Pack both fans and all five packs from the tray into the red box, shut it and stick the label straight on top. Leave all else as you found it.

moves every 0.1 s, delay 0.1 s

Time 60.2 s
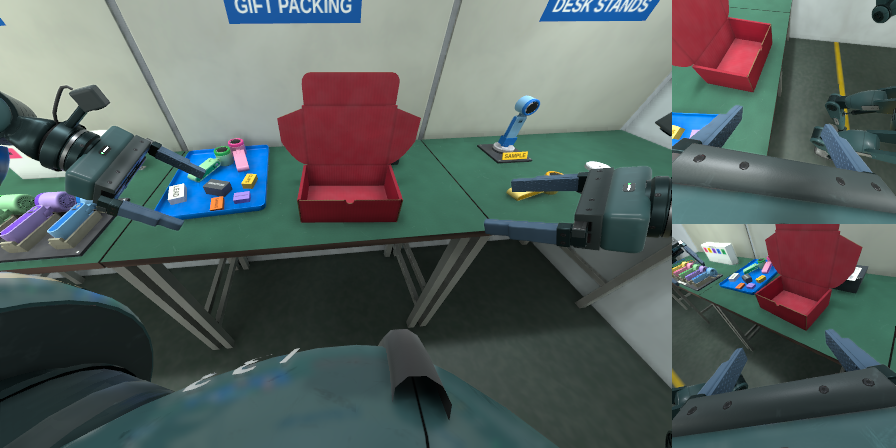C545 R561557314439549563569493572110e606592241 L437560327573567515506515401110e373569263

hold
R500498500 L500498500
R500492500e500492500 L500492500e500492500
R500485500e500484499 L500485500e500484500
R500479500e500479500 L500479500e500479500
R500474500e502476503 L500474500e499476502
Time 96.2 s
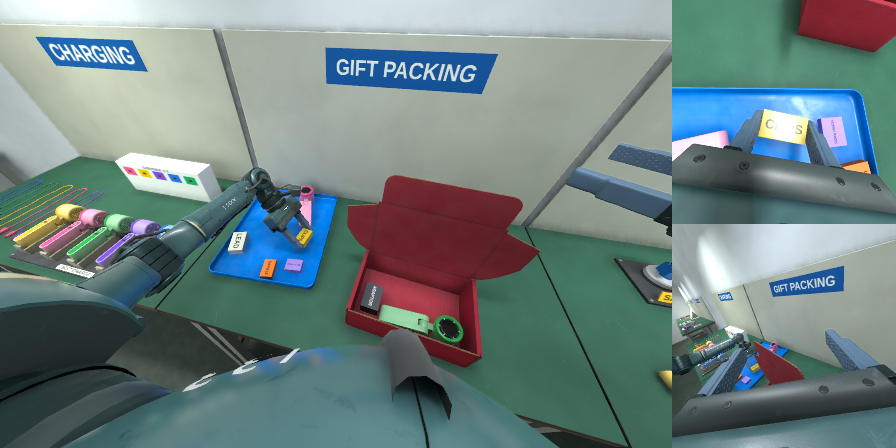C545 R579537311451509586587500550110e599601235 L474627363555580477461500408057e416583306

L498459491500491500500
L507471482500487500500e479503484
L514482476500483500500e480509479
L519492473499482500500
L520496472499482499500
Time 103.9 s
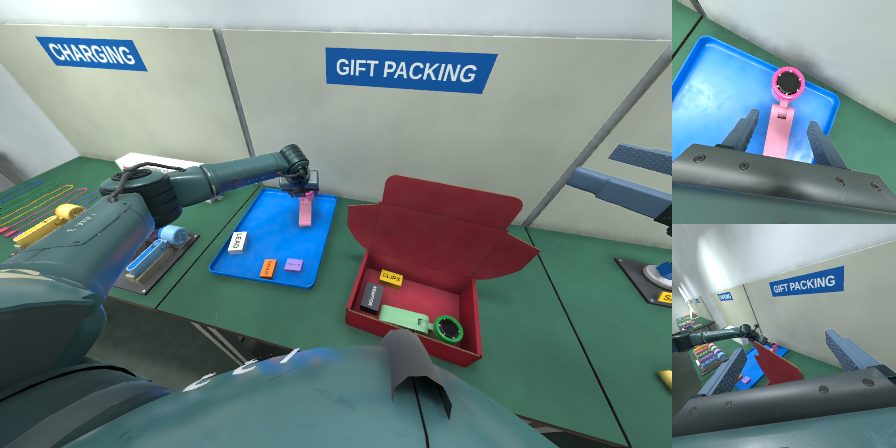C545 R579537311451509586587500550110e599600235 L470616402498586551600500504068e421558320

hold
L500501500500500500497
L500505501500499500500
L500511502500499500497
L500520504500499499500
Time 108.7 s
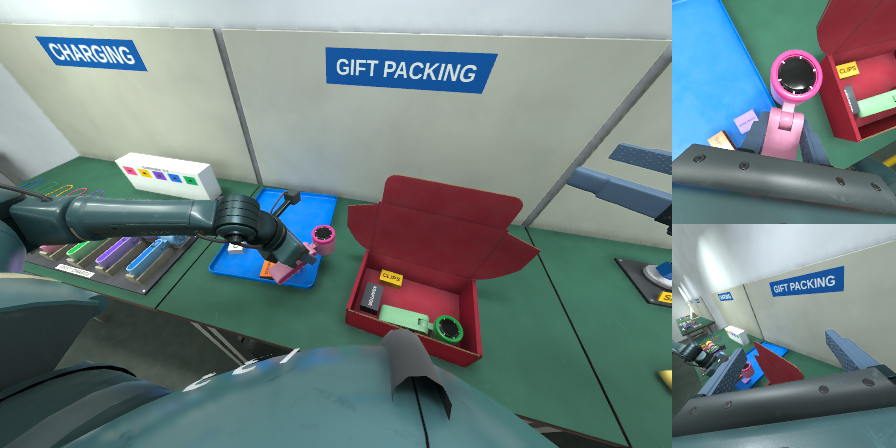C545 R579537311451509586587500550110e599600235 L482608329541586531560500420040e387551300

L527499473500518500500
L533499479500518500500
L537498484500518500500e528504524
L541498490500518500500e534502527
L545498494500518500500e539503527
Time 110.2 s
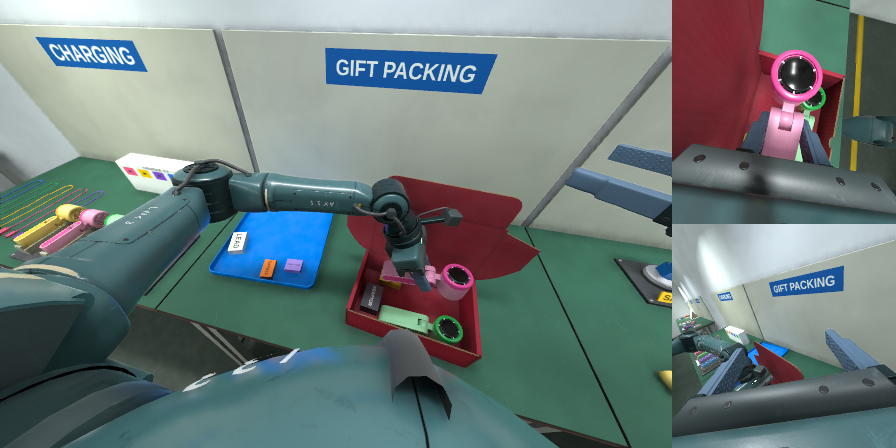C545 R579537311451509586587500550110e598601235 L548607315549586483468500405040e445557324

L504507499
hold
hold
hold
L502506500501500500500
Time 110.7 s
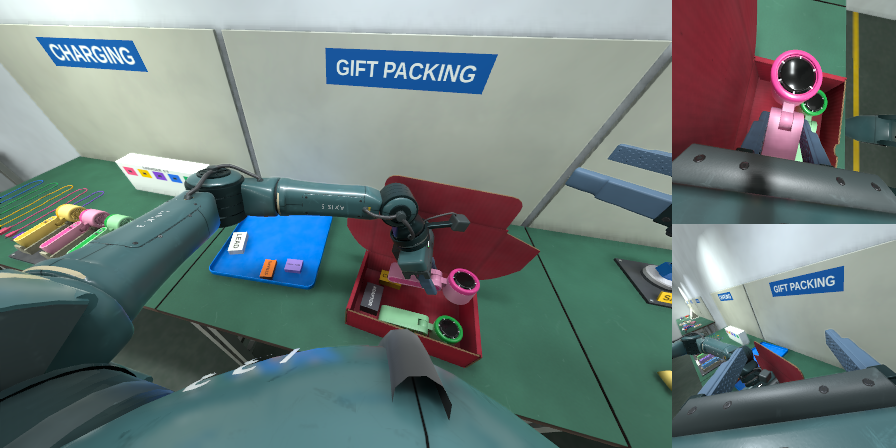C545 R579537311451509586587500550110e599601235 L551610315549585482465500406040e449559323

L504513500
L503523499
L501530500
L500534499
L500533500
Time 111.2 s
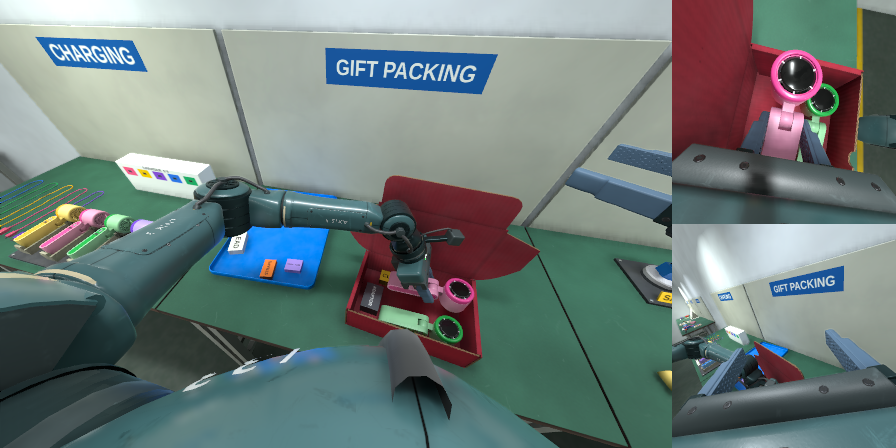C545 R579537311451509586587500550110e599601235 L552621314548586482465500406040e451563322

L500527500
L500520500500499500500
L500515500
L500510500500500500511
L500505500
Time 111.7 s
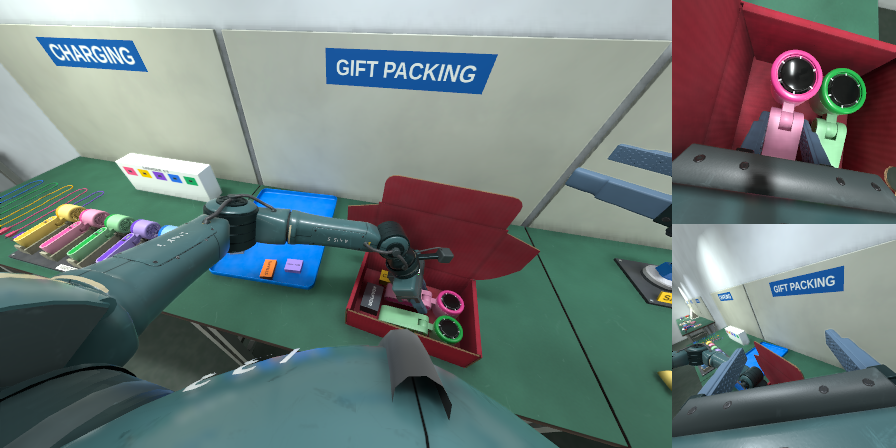C545 R579537311451509586587500550110e599601235 L552633315548586482465500406043e453571319

hold
hold
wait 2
L500491500
L499480500
L499466500
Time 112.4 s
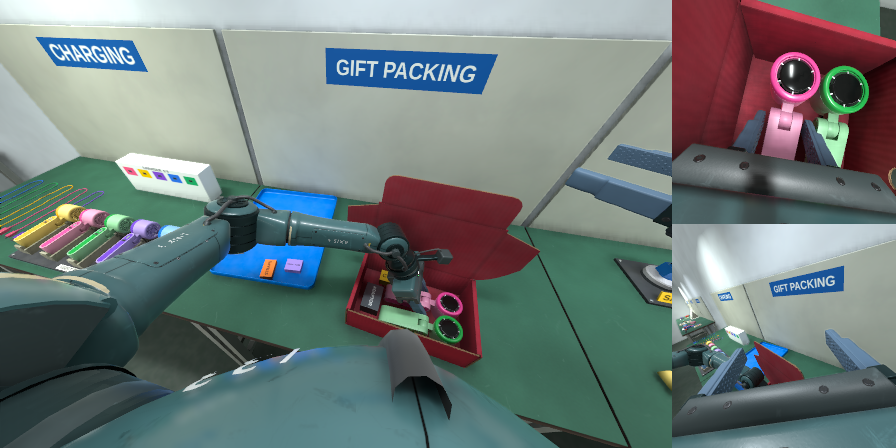C545 R579537311451509586587500550110e599601235 L552632314548586482465500406051e452570319

L498456501500500501540e496474510
L489453501500499501540
L477459500500497501540
L461475500500495501539
L450490501500493502500
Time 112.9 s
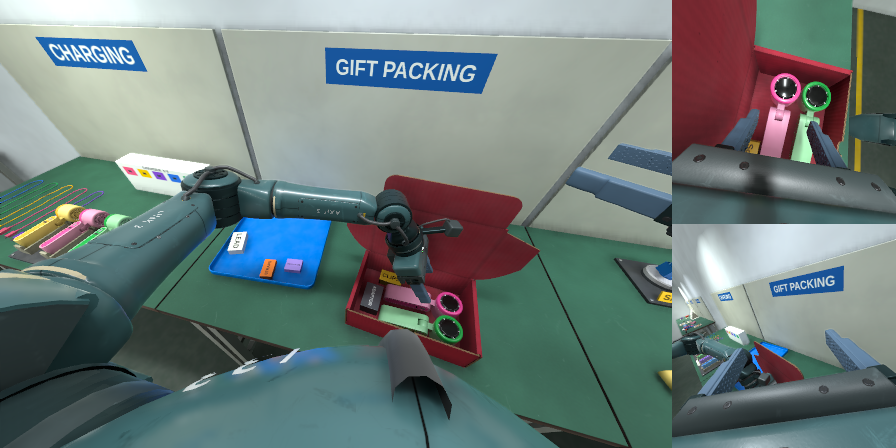C545 R579537311450509586587500550110e599600235 L547611315548586484467500406072e446558324

L444499501500492502500
L443500501500492502500
L443500500500493502500
L442500501499493503500
L442501505499493503500e448489477
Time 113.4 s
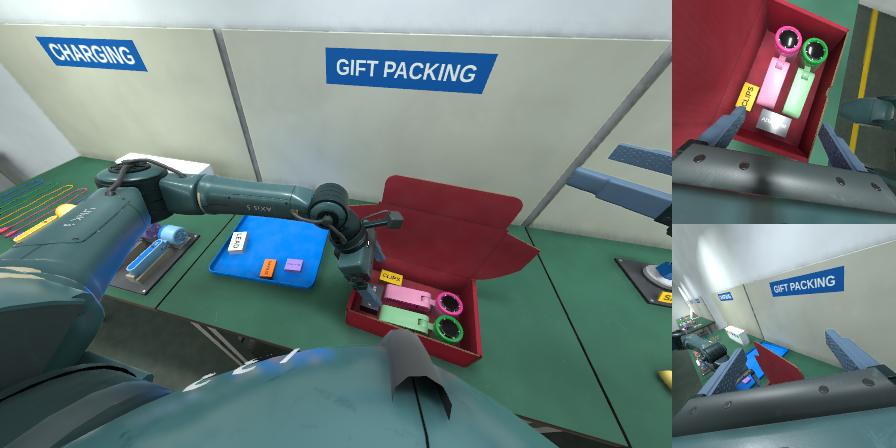C545 R579537311450509586587500550110e599601235 L515608315547588492482500402102e412554318

L444501508500493502500
L444501513500494502500
L445501517500495502500
L447501522500496501500
L450501525500496501500
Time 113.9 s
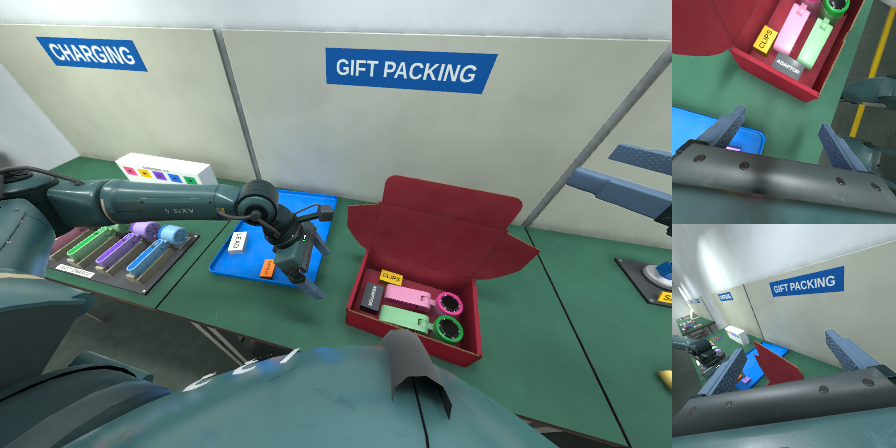C545 R579537311450509586587500550110e599600235 L488608320545589497493500400102e391549305

L451501529500496501500
L452501531500497501500
L452501532500498501500
L453501532500498501500
L452502532500497502500
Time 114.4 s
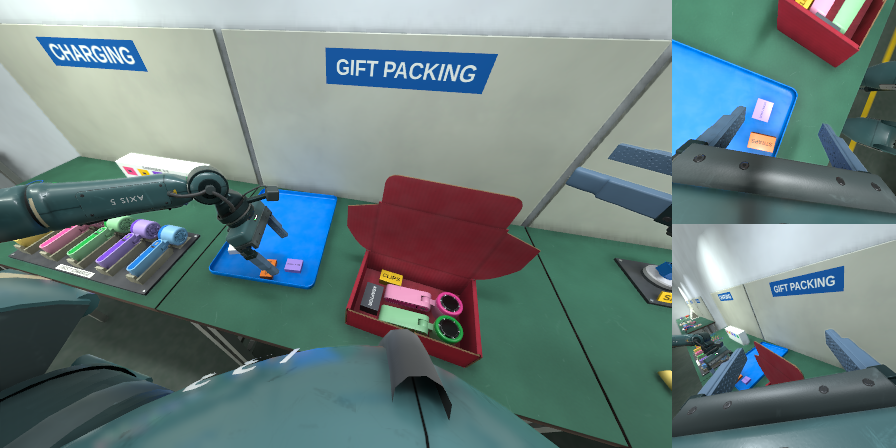C545 R579537311451509586587500550110e599600235 L461608335544590499499500400102e379546291

L452501532500497502500
L452501531500497501500
L453501531501497501500e499495500
L453502532501497501500
L454503532
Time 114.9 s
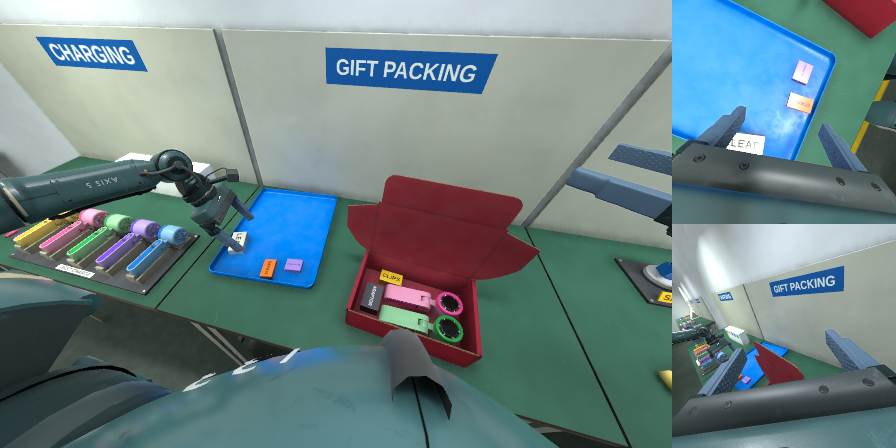C545 R579537311451509586587500550110e599600235 L435609352543590501504500400102e377544288

L460513527500498501500
L470522523500498501500
L485524514
L498521505
L503512500
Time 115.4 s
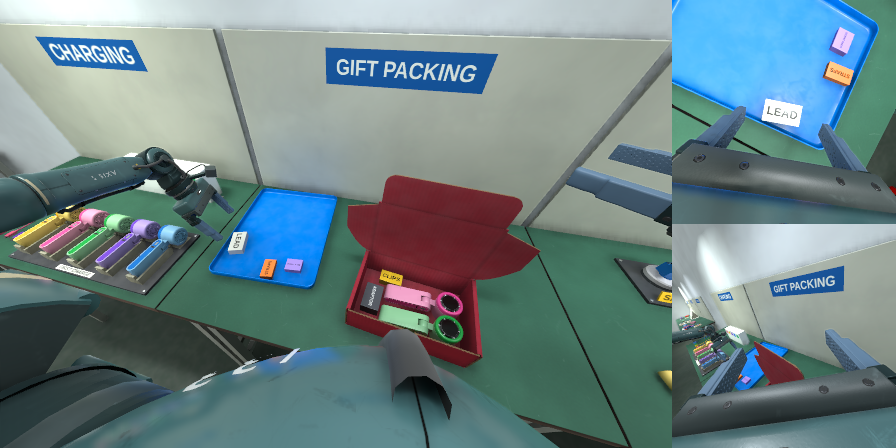C545 R579537311451509586587500550110e599600235 L417616365542591502507499400102e380547293

L501504500
hold
hold
L502506499500499500497
L503512499500499500496
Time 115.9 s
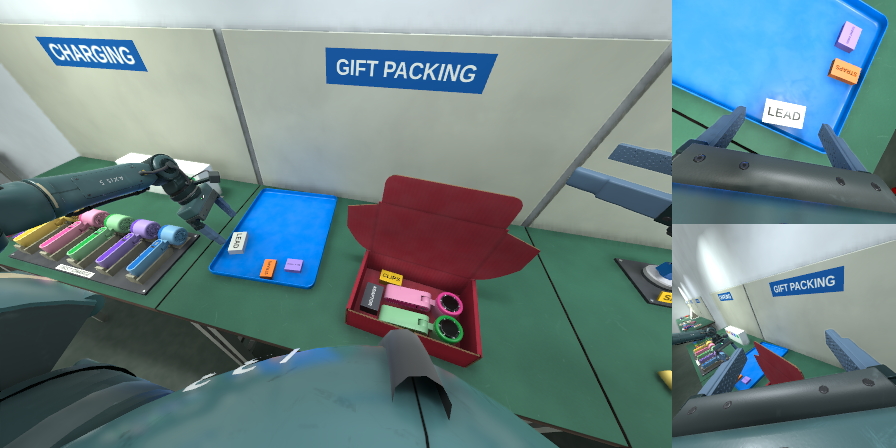C545 R579537311451509586587500550110e599600235 L418619365542591503507500400102e381548294

L505520498500499500500
L506526499500499500497
L507528499
L506525500501500500497
L504519500
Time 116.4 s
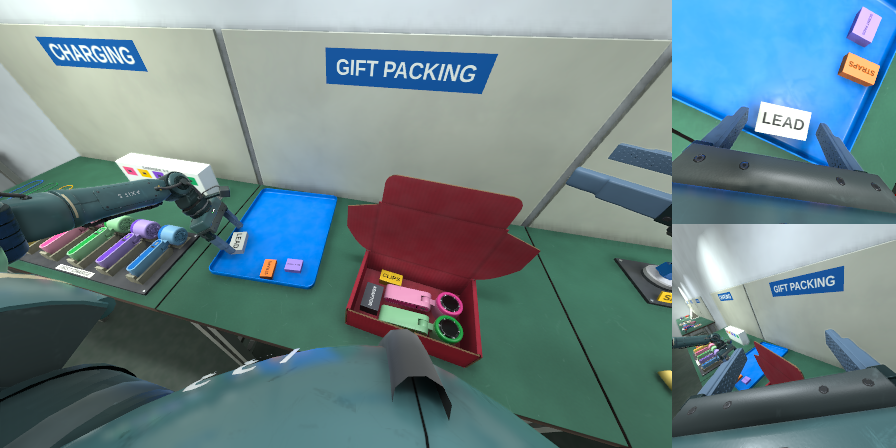C545 R579537311451509586587500550110e599600235 L421631365542591503509500400092e383552296

L503513500500500500497
L501507500
L500502500
hold
L500501500500500500497
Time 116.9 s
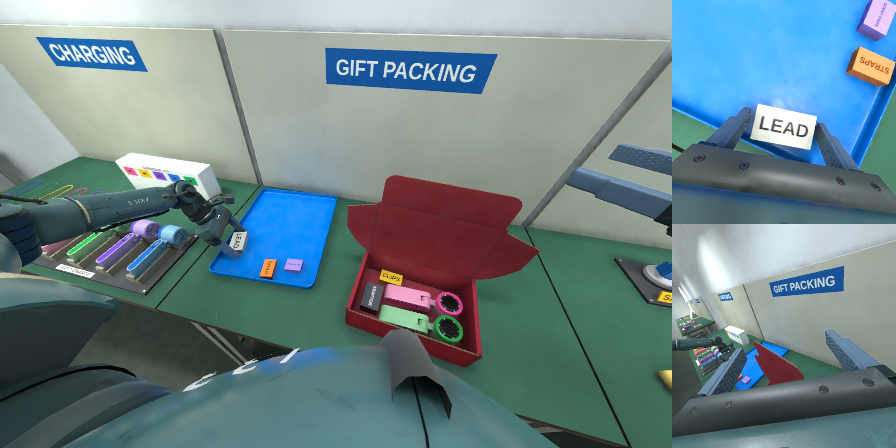C545 R579537311451509586587500550110e599600235 L422636365542591504509500400089e385554297

hold
L500501500500500500497
hold
L500501500500500500497
hold
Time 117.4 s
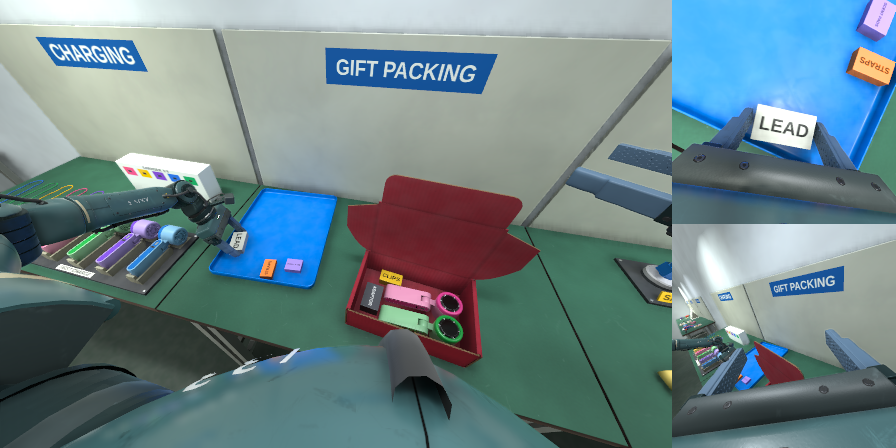C545 R579537311451509586587500550110e599601235 L422636365542591504509500400080e385554297

L500501500500500500497
hold
L500501500500500500497
hold
L500501500500500500497
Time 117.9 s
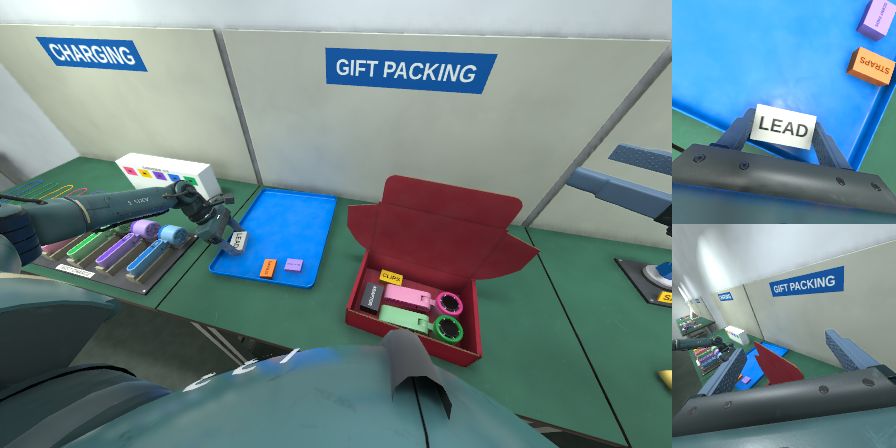C545 R579537311451509586587500550110e599600235 L422636365542591504509500400074e385554297

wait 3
L498493499
L496483499
L493468500
L493458499
L500454495500501500500
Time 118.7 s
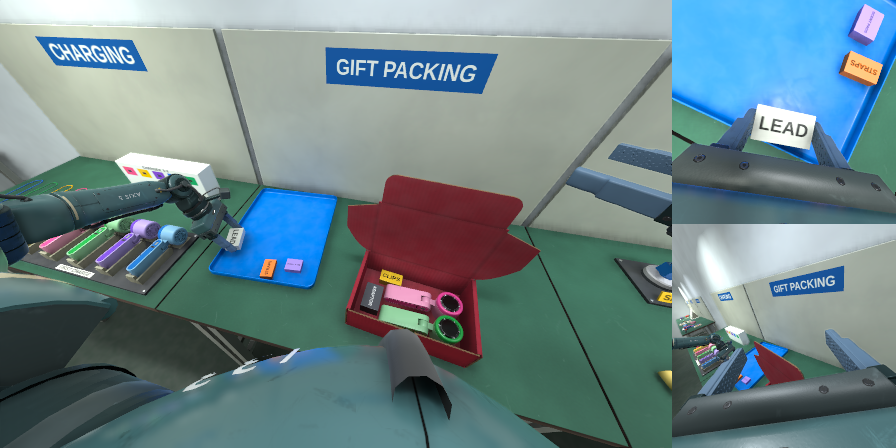C545 R579537311451509586587500550110e599600235 L420629365542591504509500400073e382551295

L513457490500503500500
L530471483500505500500
L543485479499506500500
L550494477499506500500e502496504
L552497477500506500500
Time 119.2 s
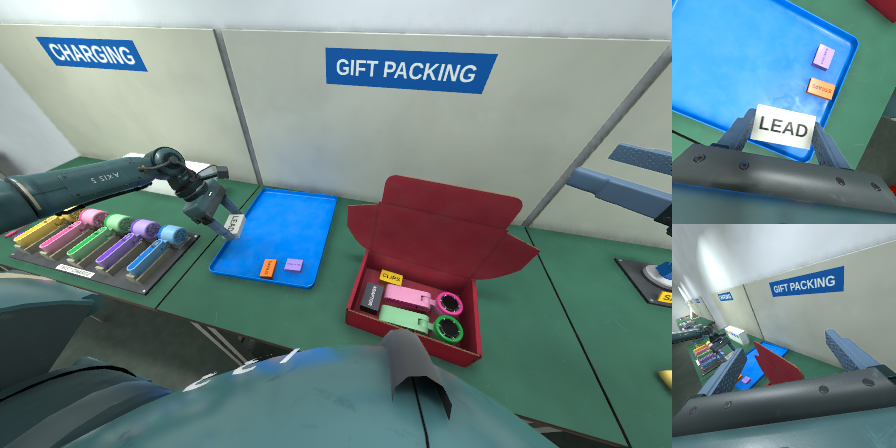C545 R579537311451509586587500550110e599600235 L431611358542591501503500400073e378546290

L551499476500506500500
L550500476499506499500
L551499477500507499500
L551498477500507500500
L550498476500506500500
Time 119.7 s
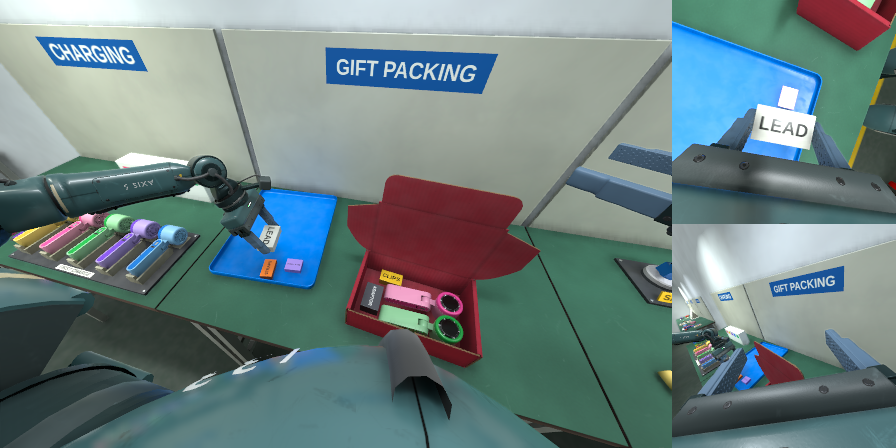C545 R579537311451509586587500550110e599600235 L458610345542591497491500400073e383546296

L550498476500506500500e522503523
L550499476499506499500e526501525
L551499477499506499500e528503525
L550499477500506500500
L550498477500506500500
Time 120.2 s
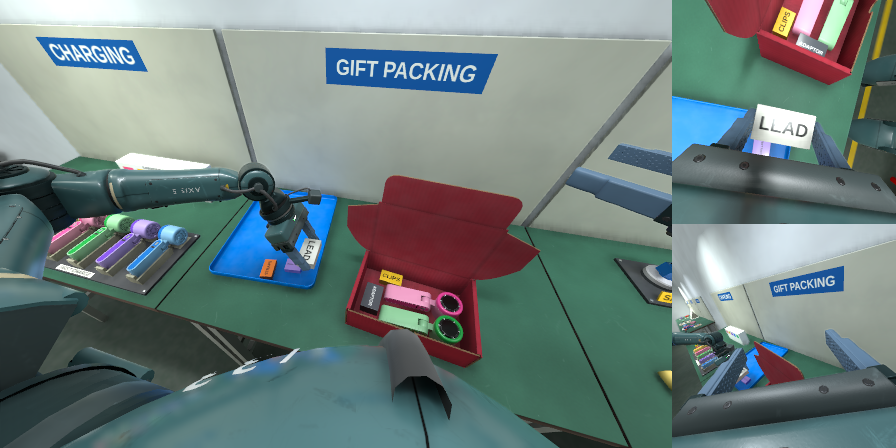C545 R579537311451509586587500550110e599600235 L485610333541591491480500402073e395548309

L550498477500506500500
L550499477500506500500
L549500477500506499500
L545501479500506499500
L531506486500504500500e530504509
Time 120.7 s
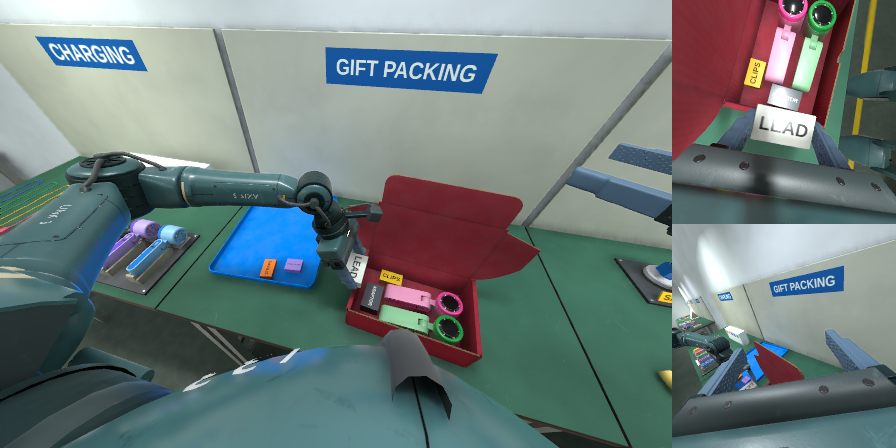C545 R579537311451509586587500550110e599600235 L515609319540591486468500405073e421552322

L516510493500502500500e517503504
L505508498
L501503499
hold
hold
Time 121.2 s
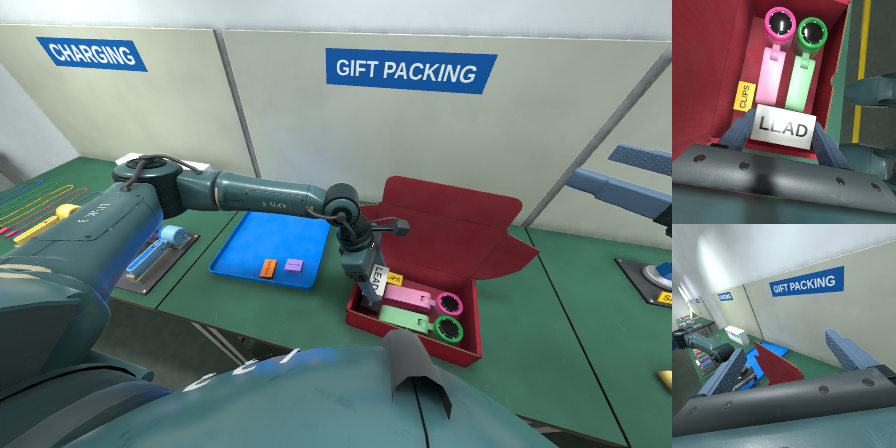C545 R579537311451509586587500550110e599601235 L521613316539591485465500406073e426554323

hold
L500507500
L500515501
L500524501
L500529502500500499500
L500527501
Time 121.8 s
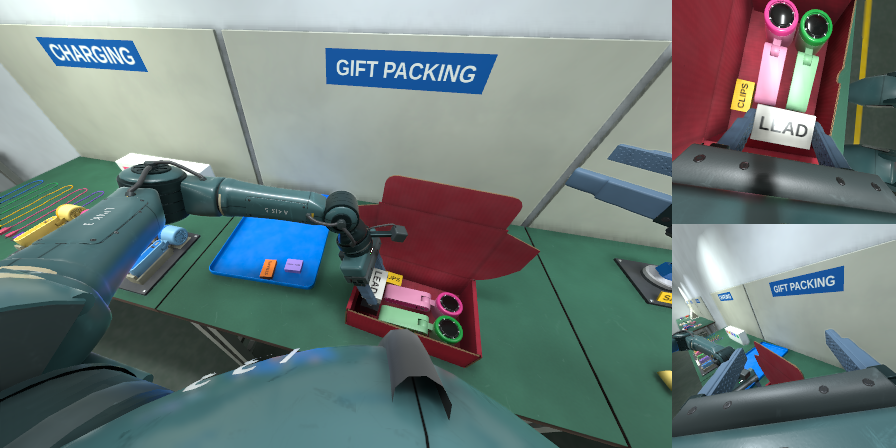C545 R579537311451509586587500550110e599601235 L521618317539591485465500406073e426557322

L500521501
L500514500
L500510500501500500511
L500505500
L500502500500500500500
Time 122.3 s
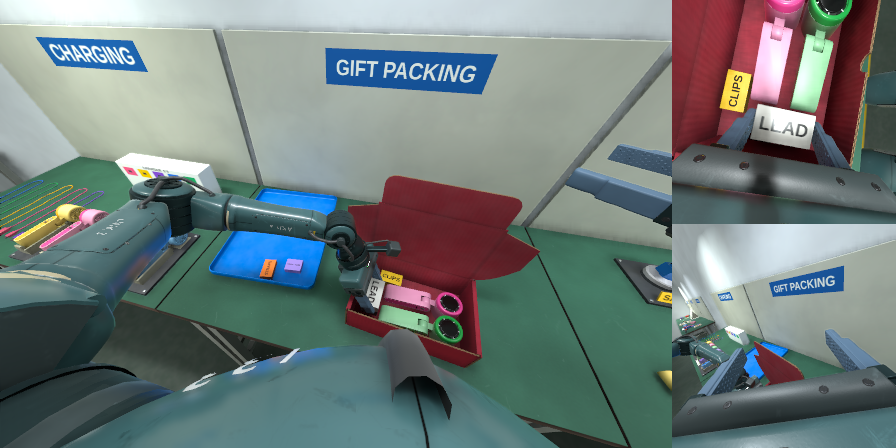C545 R579537311451509586587500550110e599601235 L521629317540591485465500406078e427562321

L500500500
hold
hold
hold
L500492500
L500481500
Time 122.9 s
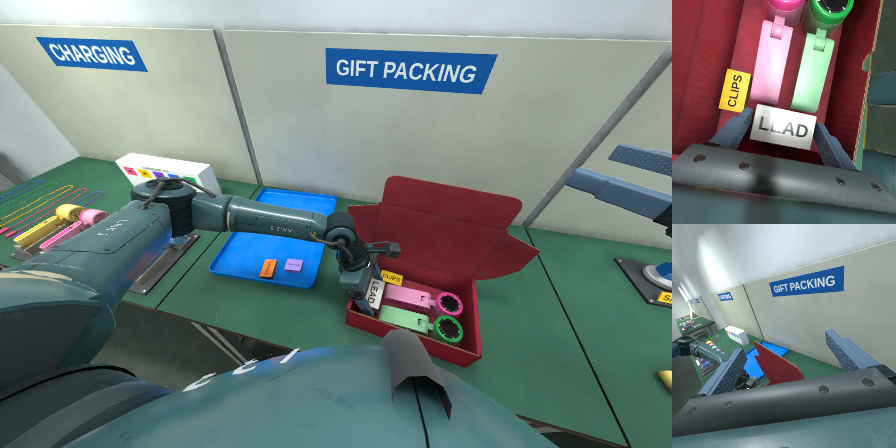C545 R579537311451509586587500550110e599601235 L521629317540591485465500406084e427562321

L499467501
L496458503500499500497
L483461509500498500500e481476500
L468472515500497500500
L457486519499495500497
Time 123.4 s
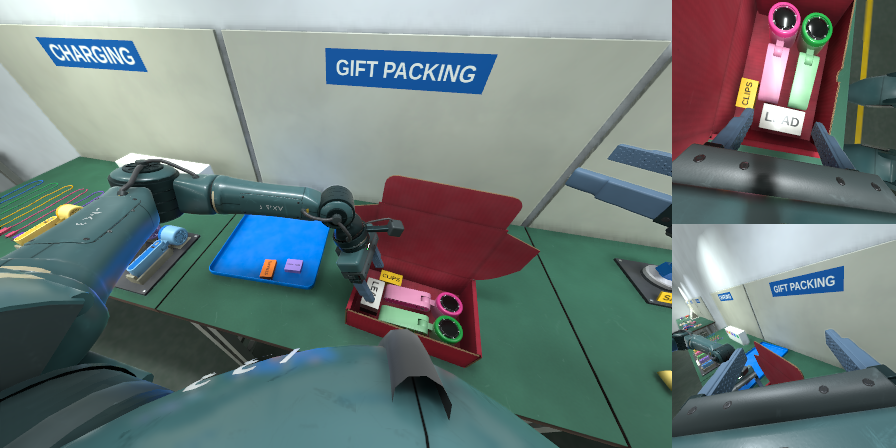C545 R579537311451509586587500550110e598601235 L518613319540591486466501406081e422554322

L452496522499495500500
L450501523500495500497
L449501523500495501500
L450500523500494501497
L450501524500494500500
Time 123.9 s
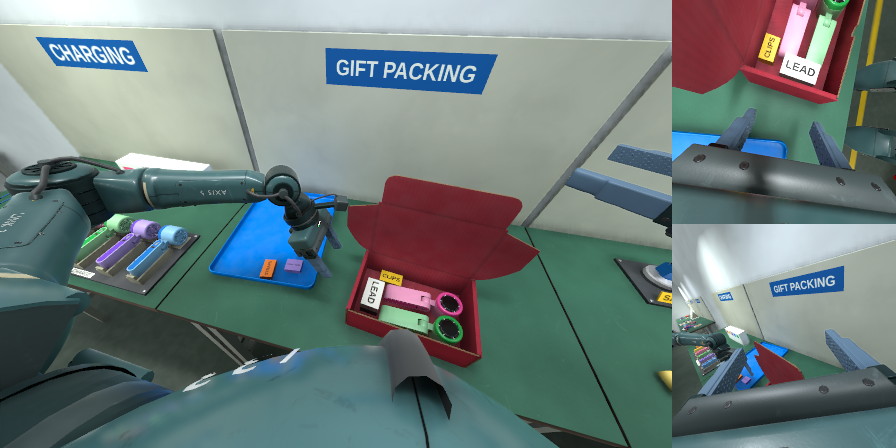C545 R579537311450509586587500550110e599601235 L493609330541590490475500403075e400550312

L450502523500495500497
L451504522500495501500
L459512520500495501497
L469521516500496500500
L485524509500498500497e497501497
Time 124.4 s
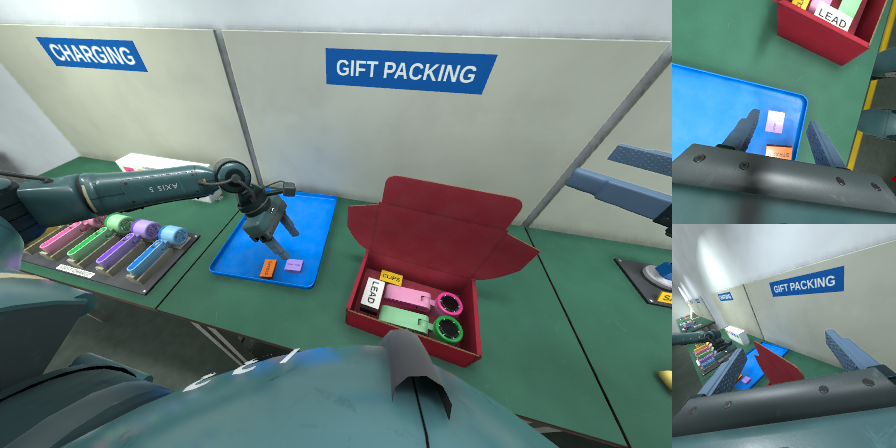C545 R579537311451509586587500550110e599601235 L467611342542591494485500401066e387548300

L497520503e503502503
L503511500
hold
hold
hold
